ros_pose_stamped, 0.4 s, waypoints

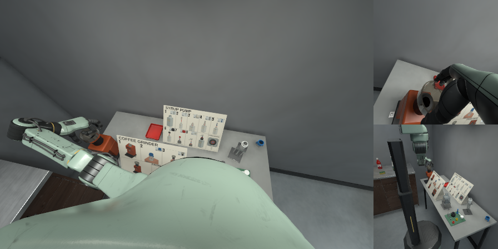R 349 621 297, 0 0 -100, 90 -44 0, 102, tips 20 -4 149, 30 117 150, 8 117 150, -14 48 79. Base. Head 12 57. Camera 98 14 961, 53 11 -84, 20 -98 0
pose: {position: {x: 0.3489, y: 0.6211, z: 0.2973}, orientation: {x: -0.849, y: -0.529, z: -0.002, w: 0.000}}
gripper: {position: 0.1019}
thumb: {thumb_x: 0.0198, thumb_y: -0.0042, thumb_z: 0.1490}
index: {index_x: 0.0305, index_y: 0.1166, index_z: 0.1503}
middle: {middle_x: 0.0078, middle_y: 0.1169, middle_z: 0.1501}
ring: {ring_x: -0.0138, ring_y: 0.0485, ring_z: 0.0792}
base: {forward: 0.0000, left: 0.0000, turn_left: 0.000}
head: {pan: 0.201, tilt: 1.000}

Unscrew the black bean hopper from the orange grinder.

pose: {position: {x: 0.3490, y: 0.6219, z: 0.2966}, orientation: {x: -0.839, y: -0.544, z: -0.002, w: 0.000}}
gripper: {position: 0.0841}
thumb: {thumb_x: 0.0199, thumb_y: 0.0058, thumb_z: 0.1491}
index: {index_x: 0.0304, index_y: 0.1066, index_z: 0.1504}
middle: {middle_x: 0.0078, middle_y: 0.1061, middle_z: 0.1500}
ring: {ring_x: -0.0138, ring_y: 0.0485, ring_z: 0.0793}
base: {forward: 0.0001, left: 0.0000, turn_left: 0.000}
head: {pan: 0.200, tilt: 0.998}
